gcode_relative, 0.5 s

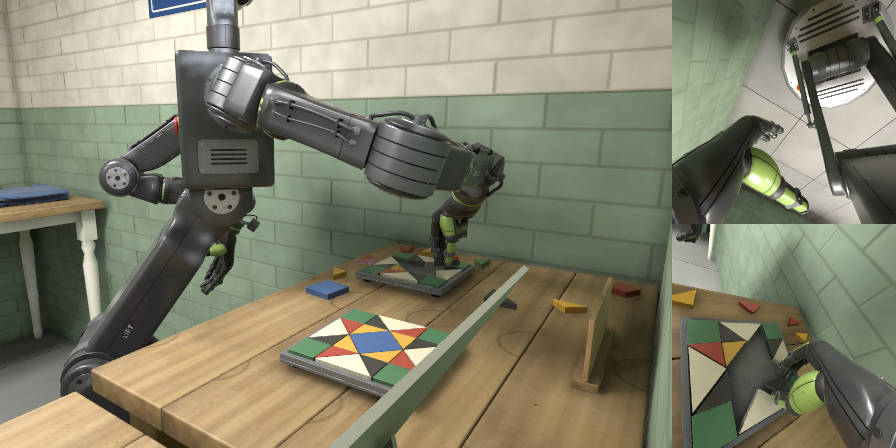R 436 -174 868, 0 0 -100, 9 100 0, 17, tips 15 30 124, 24 61 125, 6 63 125, -10 43 56, -22 42 51. L -63 192 755, -86 -22 -46, -39 -32 87, 96, tips 15 12 123, 21 -106 124, 4 -106 125, -13 -107 122, -28 -104 102. Base. Camera -24 -1025 1135, 25 94 -21, 97 -26 0

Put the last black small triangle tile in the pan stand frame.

T1 G91 G1 X1.4 Y-1.5 Z-3.4 A0.1 B0.0 C-0.5 S2.3
